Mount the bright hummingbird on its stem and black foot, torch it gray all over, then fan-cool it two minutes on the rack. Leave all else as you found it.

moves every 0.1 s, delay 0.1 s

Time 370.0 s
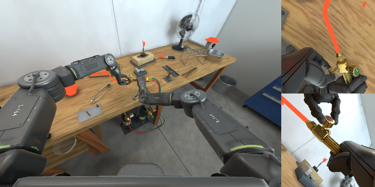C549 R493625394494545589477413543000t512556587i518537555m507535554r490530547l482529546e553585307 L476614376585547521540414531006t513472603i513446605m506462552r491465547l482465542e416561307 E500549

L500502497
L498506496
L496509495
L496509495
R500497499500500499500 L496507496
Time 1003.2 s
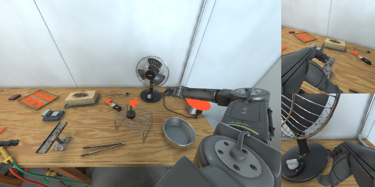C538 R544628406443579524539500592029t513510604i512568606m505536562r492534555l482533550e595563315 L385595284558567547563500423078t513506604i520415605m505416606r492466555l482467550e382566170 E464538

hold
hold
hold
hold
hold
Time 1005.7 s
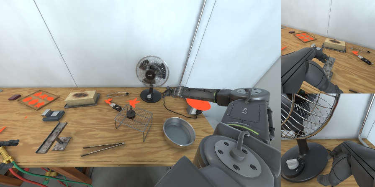C538 R544628406443579524539500592029t513510604i512568606m505536562r492534555l482533550e595563315 L385595284558567547563500423078t513506604i520415605m505416606r492466555l482467550e382566170 E464538

hold
hold
hold
hold
hold
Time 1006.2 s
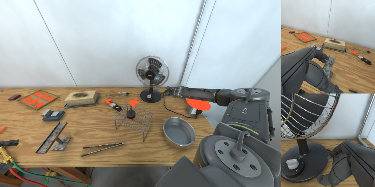C538 R544628406443579524539500592029t513510604i512568606m505536562r492534555l482533550e595563315 L385595284558567547563500423078t513506604i520415605m505416606r492466555l482467550e382566170 E464538

hold
hold
hold
hold
hold
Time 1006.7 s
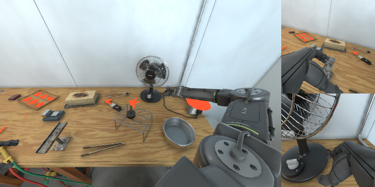C538 R544628406443579524539500592029t513510604i512568606m505536562r492534555l482533550e595563315 L385595284558567547563500423078t513506604i520415605m505416606r492466555l482467550e382566170 E464538

hold
hold
hold
hold
hold
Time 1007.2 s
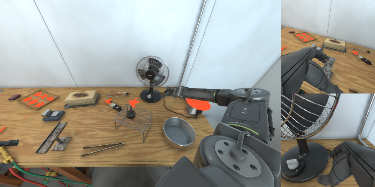C538 R544628406443579524539500592029t513510604i512568606m505536562r492534555l482533550e595563315 L385595284558567547563500423078t513506604i520415605m505416606r492466555l482467550e382566170 E464538

hold
hold
hold
hold
hold
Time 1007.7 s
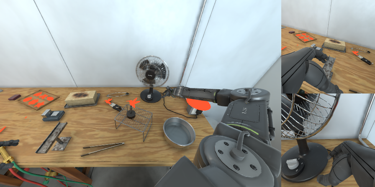C538 R544628406443579524539500592029t513510604i512568606m505536562r492534555l482533550e595563315 L385595284558567547563500423078t513506604i520415605m505416606r492466555l482467550e382566170 E464538

hold
hold
hold
hold
hold
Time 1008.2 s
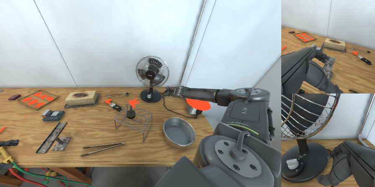C538 R544628406443579524539500592029t513510604i512568606m505536562r492534555l482533550e595563315 L385595284558567547563500423078t513506604i520415605m505416606r492466555l482467550e382566170 E464538

hold
hold
hold
hold
hold
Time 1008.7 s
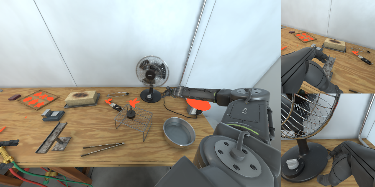C538 R544628406443579524539500592029t513510604i512568606m505536562r492534555l482533550e595563315 L385595284558567547563500423078t513506604i520415605m505416606r492466555l482467550e382566170 E464538

hold
hold
hold
hold
hold
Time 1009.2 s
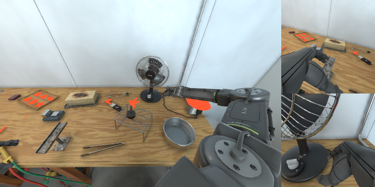C538 R544628406443579524539500592029t513510604i512568606m505536562r492534555l482533550e595563315 L385595284558567547563500423078t513506604i520415605m505416606r492466555l482467550e382566170 E464538

hold
hold
hold
hold
hold
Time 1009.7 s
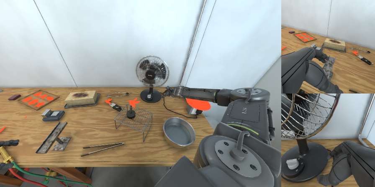C538 R544628406443579524539500592029t513510604i512568606m505536562r492534555l482533550e595563315 L385595284558567547563500423078t513506604i520415605m505416606r492466555l482467550e382566170 E464538

hold
hold
hold
hold
hold
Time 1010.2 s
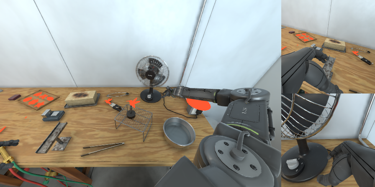C538 R544628406443579524539500592029t513510604i512568606m505536562r492534555l482533550e595563315 L385595284558567547563500423078t513506604i520415605m505416606r492466555l482467550e382566170 E464538

hold
hold
hold
hold
hold
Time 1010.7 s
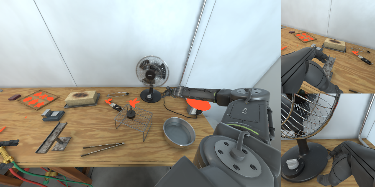C538 R544628406443579524539500592029t513510604i512568606m505536562r492534555l482533550e595563315 L385595284558567547563500423078t513506604i520415605m505416606r492466555l482467550e382566170 E464538

hold
hold
hold
hold
hold
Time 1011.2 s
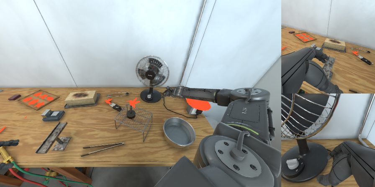C538 R544628406443579524539500592029t513510604i512568606m505536562r492534555l482533550e595563315 L385595284558567547563500423078t513506604i520415605m505416606r492466555l482467550e382566170 E464538

hold
hold
hold
hold
L501500499500499498500
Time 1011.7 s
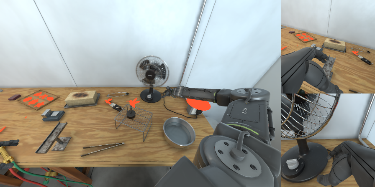C538 R544628406443579524539500592029t513510604i512568606m505536562r492534555l482533550e595563315 L385595284558567547563500423078t513506604i520415605m505416606r492466555l482467550e382566170 E464538

L502500499499497492500
L505502500497494481500
L509503501494489467500
L512504502490484451500e498505505
L514504504486478435500e497504507
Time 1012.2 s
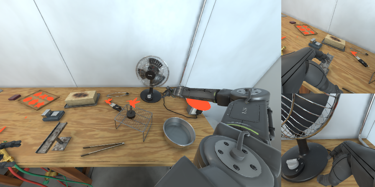C538 R544628406443579524539500592029t513510604i512568606m505536562r492534555l482533550e595563315 L387595284567555549567483428078t513506604i520415605m505416606r492466555l482467550e382567171 E464538

L513503505480473421500e496503510
L511503507474469409500e496506511
L507501509468467399500e496507511
L503501510463467391500e495506514
L499502511458468386500e495505514
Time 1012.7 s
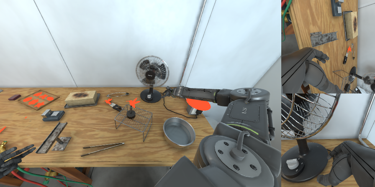C538 R544628406443579524539500592029t513510604i512568606m505536562r492534555l482533550e595563315 L392594288569489571522409465078t513506604i520415605m505416606r492466555l482467550e381569174 E464538

L494502511454471383500e495505515
L491503511453475382500e495505516
L488502510453480383500e495504516
L485500509457485386500e496504514
L482498508461489392500e496503514
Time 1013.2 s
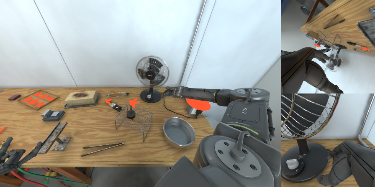C538 R544628406443579524539500592029t513510604i512568606m505536562r492534555l482533550e595563315 L387595293502486599405468498078t513506604i520415605m505416606r492466555l482467550e379571179 E464538

L480495507468492401500e496501514
L479495506474495411500e497502512
L479494505480497424500e497500511
L480494504486498437500e498502509
L483495502491498453500e498500507
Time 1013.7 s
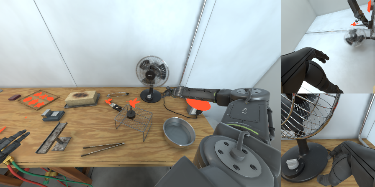C538 R544628406443579524539500592029t513510604i512568606m505536562r492534555l482533550e595563315 L379595296504528596438576480078t513506604i520415605m505416606r492466555l482467550e378571184 E464538

L488496501495499469500
L493498500497499483500
hold
hold
hold
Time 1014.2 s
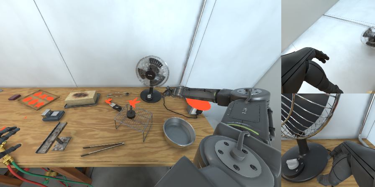C538 R544628406443579524539500592029t513510604i512568606m505536562r492534555l482533550e595563315 L376594297513531594468591474078t513506604i520415605m505416606r492466555l482467550e377571185 E464538

hold
hold
hold
hold
hold
